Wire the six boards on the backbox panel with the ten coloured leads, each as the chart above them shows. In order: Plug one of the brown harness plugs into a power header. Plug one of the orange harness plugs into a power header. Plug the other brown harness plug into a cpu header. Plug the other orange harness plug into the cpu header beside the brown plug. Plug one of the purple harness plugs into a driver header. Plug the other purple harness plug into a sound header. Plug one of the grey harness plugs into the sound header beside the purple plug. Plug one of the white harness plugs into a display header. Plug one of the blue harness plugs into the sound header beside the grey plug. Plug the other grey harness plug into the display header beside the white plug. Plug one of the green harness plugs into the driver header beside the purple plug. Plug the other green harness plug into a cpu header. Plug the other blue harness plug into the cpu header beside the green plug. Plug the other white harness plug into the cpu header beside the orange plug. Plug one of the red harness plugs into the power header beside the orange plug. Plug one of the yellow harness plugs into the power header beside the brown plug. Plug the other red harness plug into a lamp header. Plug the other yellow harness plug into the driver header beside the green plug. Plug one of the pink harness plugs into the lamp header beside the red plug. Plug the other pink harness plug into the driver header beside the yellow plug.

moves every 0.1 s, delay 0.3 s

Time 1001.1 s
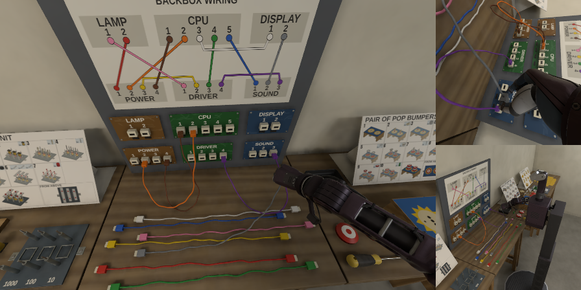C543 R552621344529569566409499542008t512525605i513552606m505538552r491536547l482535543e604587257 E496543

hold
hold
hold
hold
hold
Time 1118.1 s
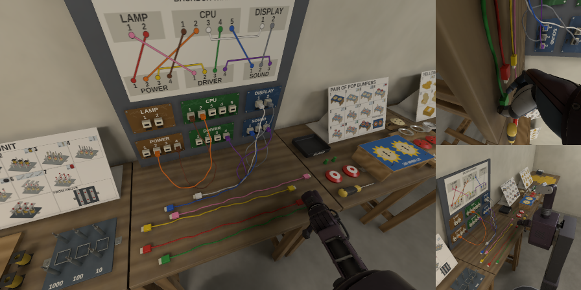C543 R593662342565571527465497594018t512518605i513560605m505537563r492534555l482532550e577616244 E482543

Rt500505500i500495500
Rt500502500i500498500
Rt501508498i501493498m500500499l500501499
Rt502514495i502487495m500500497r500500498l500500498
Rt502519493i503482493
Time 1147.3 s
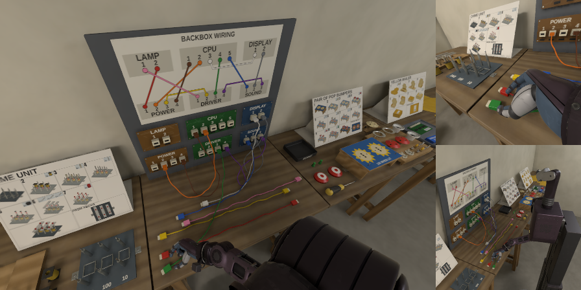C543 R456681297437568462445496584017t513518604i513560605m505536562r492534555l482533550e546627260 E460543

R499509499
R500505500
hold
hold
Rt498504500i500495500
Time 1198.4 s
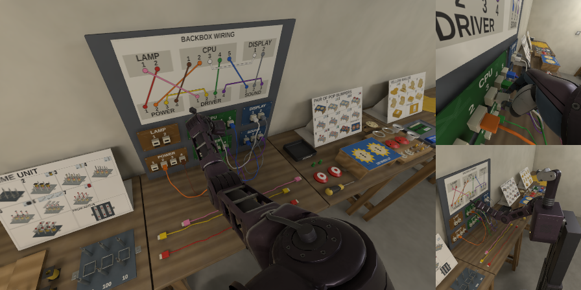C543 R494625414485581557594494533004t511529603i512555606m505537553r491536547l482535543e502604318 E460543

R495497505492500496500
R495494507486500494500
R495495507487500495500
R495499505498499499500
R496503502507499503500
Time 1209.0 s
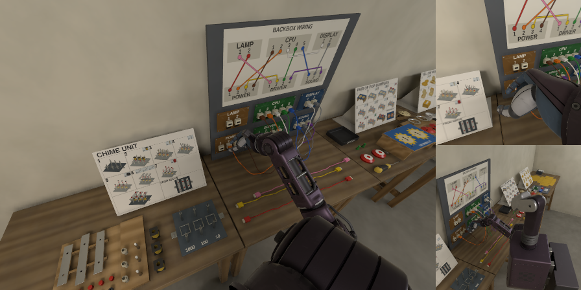C543 R510610372431571513519500598017t513519605i513560605m505537562r492534555l482533550e564613291 E460543

R499524500e500522499
R499521499e500521500
R499519499e500520500
R499520499e500520500
R499520500e500520500
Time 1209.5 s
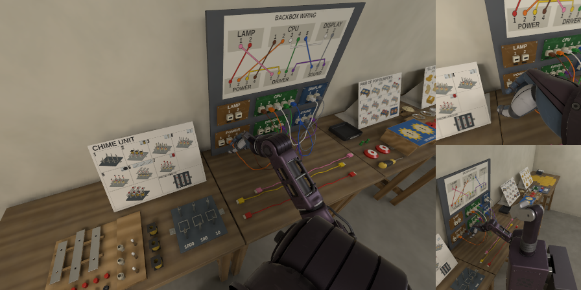C543 R510612372431571513519500598017t513519605i513560605m505537562r492534555l482533550e564614290 E460543

R499519500e501519501
R499520499e501520500
R499519499e500520500
R499519499e500520500
R499518500e500519501
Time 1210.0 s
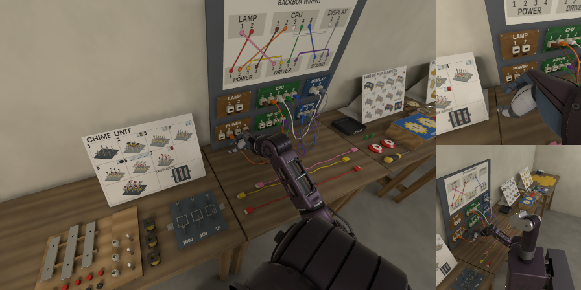C543 R510612372431571513519500598017t513519605i513560605m505537562r492534555l482533550e564614290 E460543

R499519500e501520501
R499517499e501520502
R499513499e501517503
R499506499e501509502
hold
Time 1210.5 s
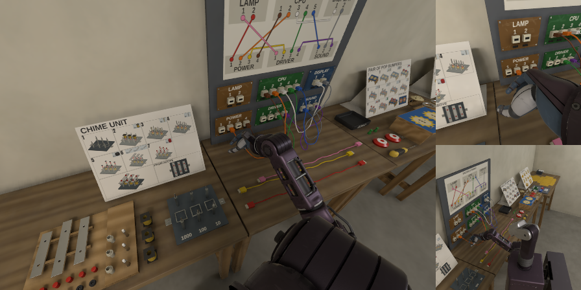C543 R510611372431571513519500598017t513519605i513560605m505537562r492534555l482533550e564614290 E460543

R499500499
hold
hold
hold
E488500
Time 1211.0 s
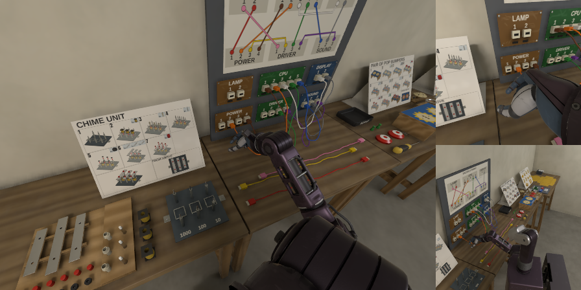C543 R510610372431571513519500598017t513519605i513560605m505537562r492534555l482533550e564612291 E460543

E462500
E434500
E418500
E425500
E450500
hold
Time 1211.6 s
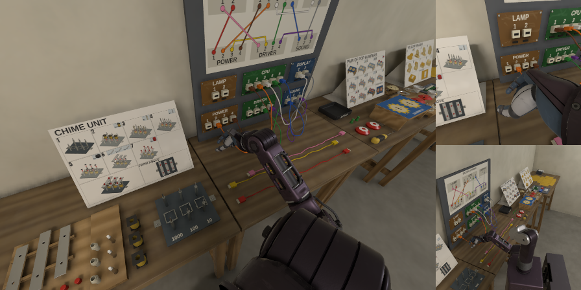C543 R485610372430571501502500600017t513519605i513560605m505537562r492534555l482533550e553612302 E450543

hold
hold
hold
hold
hold
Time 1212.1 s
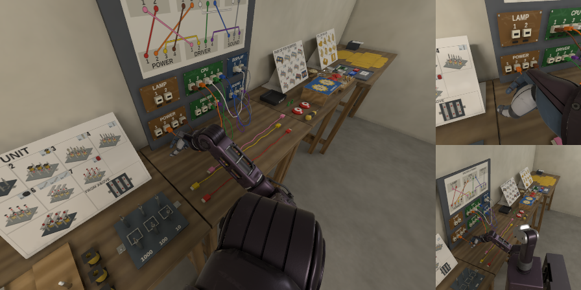C543 R455610366431571486480500598017t513519605i513560605m505537562r492534555l482533550e537612312 E437543

R506502497500498500500
R514505493500495500500
R525510488500491501500
R534514484500488501500
R540516482500487501500
R542517481500486501500
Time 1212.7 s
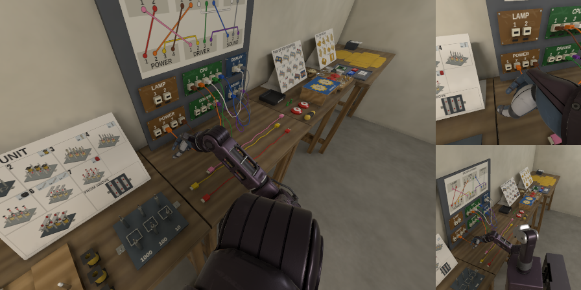C543 R461612363432571481473500596017t513519605i513560605m505537562r492534555l482533550e543612309 E437543

R542518480500485502500
R541518481499485501500e521495476
R537521484499486501500
R530526487500486501500
R520532493500488501500
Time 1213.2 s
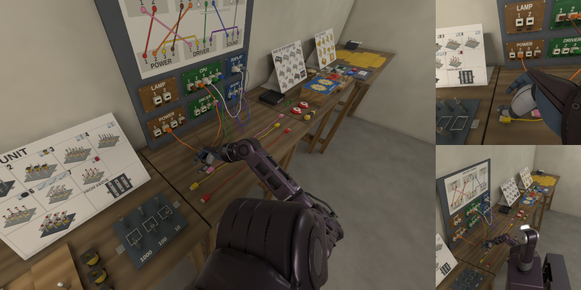C543 R483622353438569464449499586017t513519605i513560605m505537562r492534555l482533550e559608295 E437543

R511536498500491500500
R505531501500494500500e497501505
R501521501e501496507
R500510500500499499500e502496505
Re501498503
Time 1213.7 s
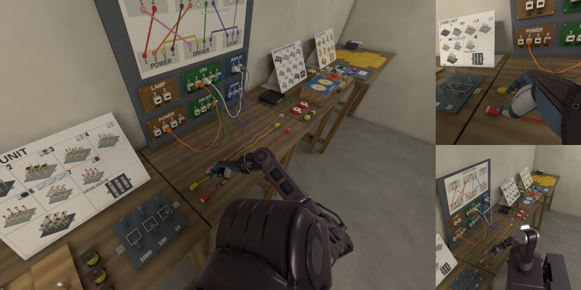C543 R494638350444568453434498575017t513519605i513560605m505537562r492534555l482533550e559609292 E437543

R499500500
hold
hold
hold
hold
R498500500
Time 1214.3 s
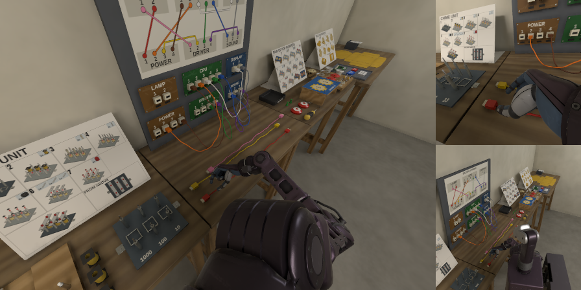C543 R494640350445568452433499575017t513519605i513560605m505537562r492534555l482533550e560608293 E437543

hold
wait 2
R494502496
R489506492500499500500
R484510488
R482513486500499499500
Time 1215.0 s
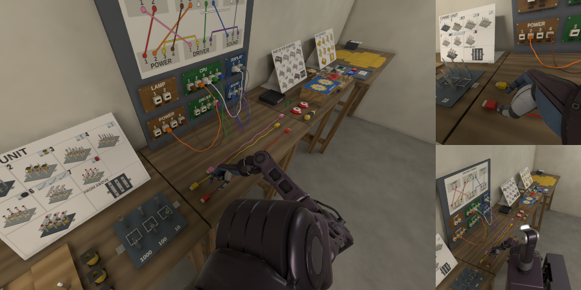C543 R493641350445568452433499575017t513519605i513560605m505537562r492534555l482533550e559608293 E437543

R487515489
R494515495
R497512498
R498509499
hold
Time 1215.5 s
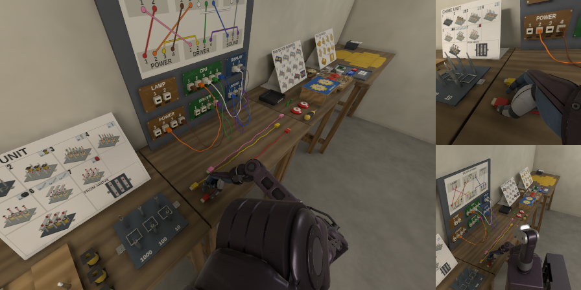C543 R487648345446569451432499574017t513519605i513560605m505537562r492534555l482533550e556612291 E437543

hold
Rt499505500i500496500
hold
Rt499505500i500496500
Rt499505500i500496500
Rt499505500i500496500
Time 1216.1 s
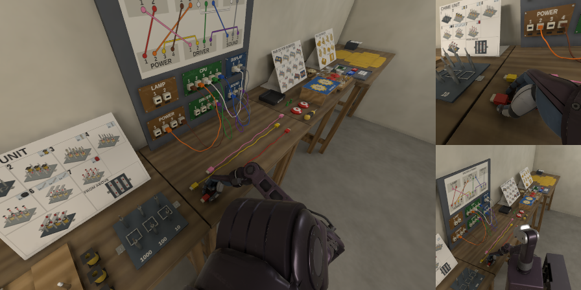C543 R487650345446568451432499574014t514521605i513558605m505537562r492534555l482533550e555613290 E437543

Rt499505500i500495500
Rt499504499i500497499
Rt500511496i502490497m500500498r500500498l501500498
Rt501516494i503485495m500500497
Rt500510497i502491497r500500497
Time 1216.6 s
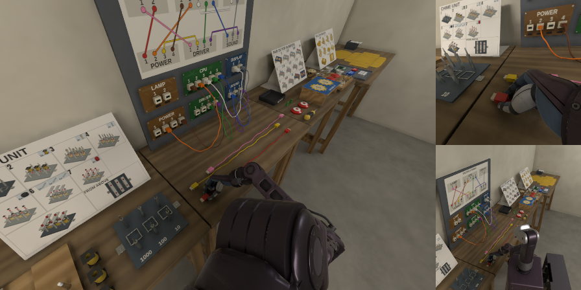C543 R487650345446569451432499574008t514525605i513554606m505537562r492534555l482533550e555613291 E437543

Rt500507498i501493498m500500497l501500498
Rm500500497r500500498
Ri500492498r500500498l500500498
Rm500500497r500500498l500500498
hold
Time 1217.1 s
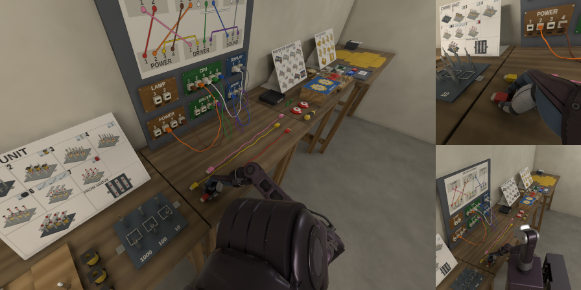C543 R487650345446569451432499574007t514526604i513554605m506537558r492534552l483533547e555613290 E437543

Rt500509497i501490497m500500498r500500498l500500498
R500496500t500510497i502489497m500500498r500500498
R500491500t500511497i502488497l500501498
R500483500500503500500m500501498r500501498
R501476500499507500500t501511497
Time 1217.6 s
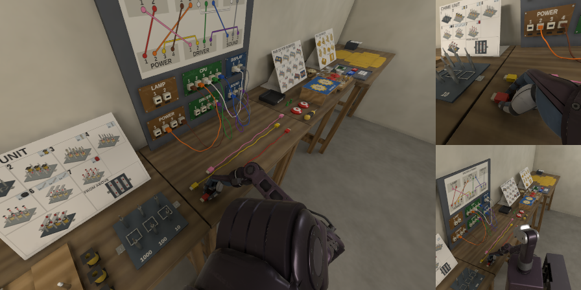C543 R487649345446569451432499574007t513526604i513554605m506537555r492534549l482533545e556612290 E437543

R503469502500511500500
R505467503500514500500
R505468504500517500500
R502470506500518499500r499501499l500501499
R495477510500518499500t501513496i502488496
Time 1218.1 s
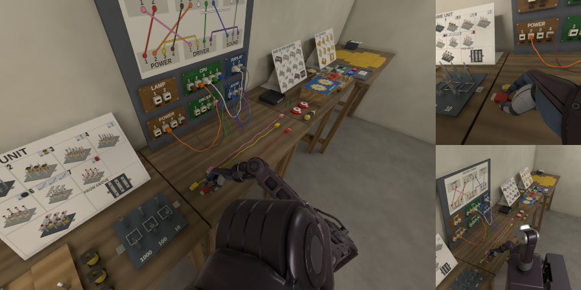C543 R489636346439569460444499583007t513526604i513554605m506538553r492535548l482534543e561609287 E437543

R488484515500519500500t501511497i501489496
R480492519500519500500r500501500
R476497521500519500500
R474499522500519499500t502513496i502488496
R474499523500519499500t502515495i503486495
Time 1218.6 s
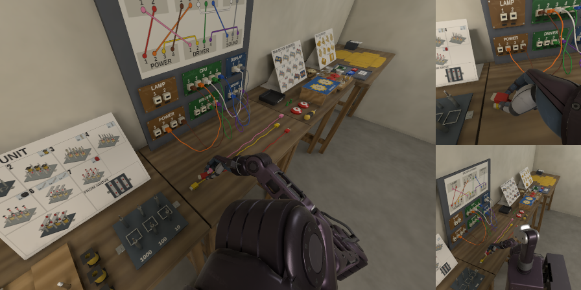C543 R485625354430569482475500597007t513526604i513554605m506538553r491536547l482535543e560611285 E437543

R474498523500519499500t502518494i503483494
R474499523500519499500t502520493i503481493
R474499523501519499500t502522491i503479491
R474499524501519499500t502524490i504477490
R474499523500519499500
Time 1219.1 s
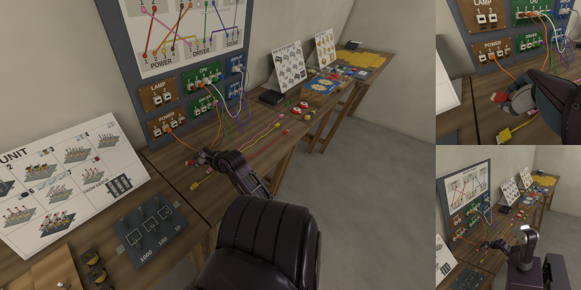C543 R472625367429570507510501600007t514526604i513553605m506538553r491536547l482535542e538622291 E437543

R474499522500519499500
R475498522501519499500i504476490
R475498523501519499500
R474499523500519499500
R474499523500518499500
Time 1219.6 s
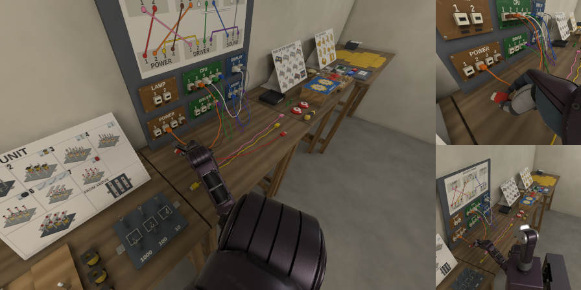C543 R459624381436570531543500590006t514527604i513553605m506538553r491536547l482535542e510626295 E437543

R474498523501518499500
R476499521501516499500e463481515
R478501519500512499500
R481502518500508499500
R483503516t504523490i503476489
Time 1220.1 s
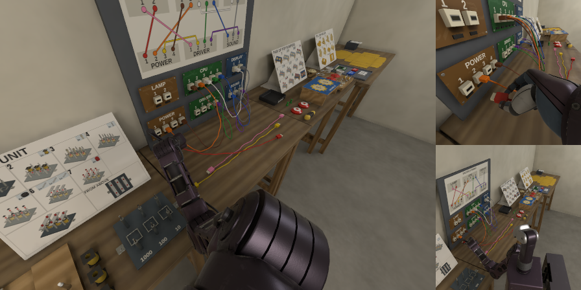C543 R445624394450571550570499571006t513527604i514554605m506538553r491536547l482535542e485619302 E437543

R486504514
R490503509
R494501505t503520493i504479492
R497500501t500512496i502486495
Rt500509497i501489496
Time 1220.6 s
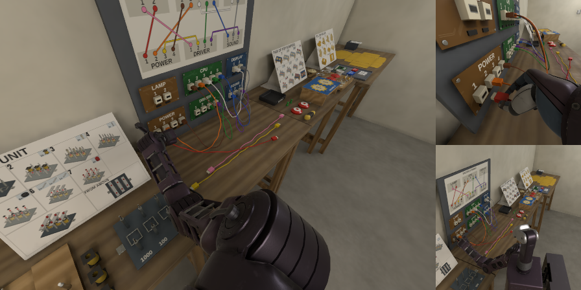C543 R437626403455572553575499566006t515527604i513553605m506538553r491536547l482535542e477611308 E437543

Rt500510497
R501499499i501489497
hold
hold
hold
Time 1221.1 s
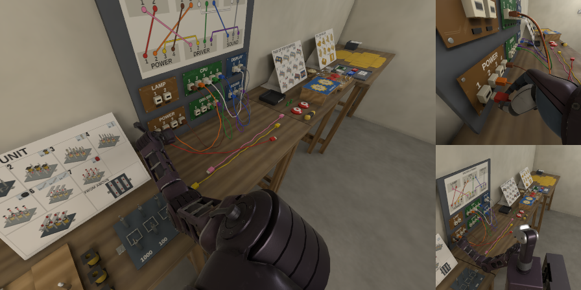C543 R436626403454572553575499566007t515526604i513553605m506538553r491536547l482535542e476610309 E437543

hold
hold
R501499498
R502498498
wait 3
R498498501501499497500
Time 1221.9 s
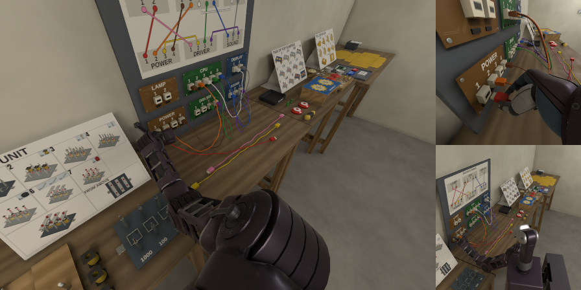C543 R437626403455572553575499566007t515526604i513554605m506538553r491536547l482535542e476611309 E437543

R496497502502498494500
R496497503501498495500
R497498502
R498499501
R498499500
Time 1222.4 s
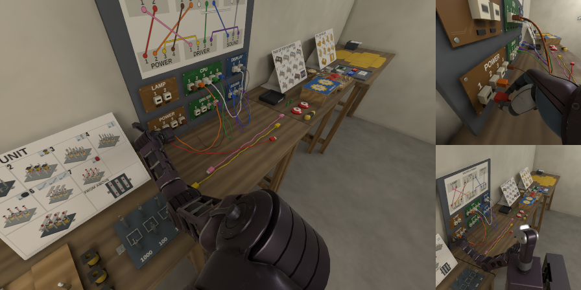C543 R435626405458574553573493568007t515526604i513554605m506538553r491536547l482535542e476609310 E437543

R498500500501500501500t499511497
R498500500502499502500
R499499501500500500500
R499497501497500498500
R498498500498500499500t501512497i502487496
